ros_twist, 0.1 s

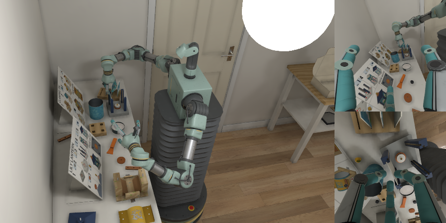R 445 -383 177, -3 0 -100, -61 79 2, 21, tips 0 -19 147, 16 10 147, -16 9 146. L 441 204 368, 17 -98 -7, -96 -18 22, 142, tips 0 82 147, 71 -41 147, -71 -41 147. Base. Camera 625 1348 1491, -26 -72 -65, -96 27 9

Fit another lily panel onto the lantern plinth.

right_twist: {linear: {x: -0.009, y: -0.230, z: 0.001}, angular: {x: -0.43, y: -0.57, z: 0.75}}
right_gripper: {position: 0.022}
right_thumb: {thumb_x: 0.000, thumb_y: 0.000, thumb_z: 0.000}
right_index: {index_x: 0.000, index_y: 0.000, index_z: 0.000}
right_middle: {middle_x: 0.000, middle_y: 0.000, middle_z: 0.000}
left_twist: {linear: {x: 0.000, y: 0.003, z: 0.000}, angular: {x: 0.00, y: 0.00, z: 0.00}}
left_gripper: {position: 0.142}
left_thumb: {thumb_x: 0.000, thumb_y: 0.000, thumb_z: 0.000}
left_index: {index_x: 0.000, index_y: 0.000, index_z: 0.000}
left_middle: {middle_x: 0.000, middle_y: 0.000, middle_z: 0.000}
cmd_vel: {linear: {x: 0.000, y: 0.000}, angular: {z: 0.00}}
